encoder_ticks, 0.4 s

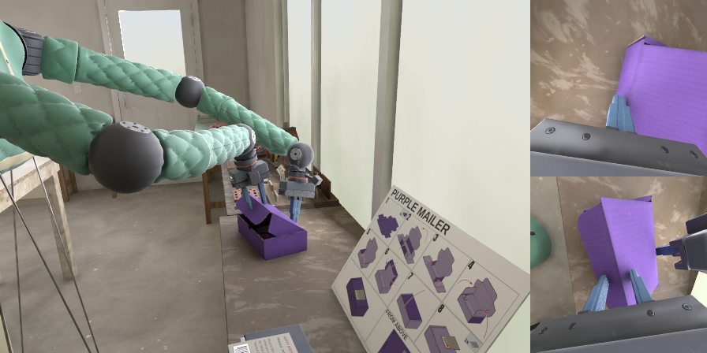R joints 68 19 -90 91 59 -77 -36, 781 101 142, 18 7 -98, 91 36 20, 38. L joints 73 28 -100 65 104 -65 -36, 899 148 62, -15 -29 -94, -90 -36 26, 0. Torso joints 866. Base. Camera 779 -999 560, 3 96 -29, 100 -4 -4
2823,2260,1029,3085,2721,1173,1636,38,2876,2372,915,2786,3227,1312,1638,0,866,0,0,2048

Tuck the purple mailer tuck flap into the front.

2782,2304,1009,3170,2473,1284,1748,32,2875,2371,915,2784,3227,1312,1637,0,866,0,0,2048
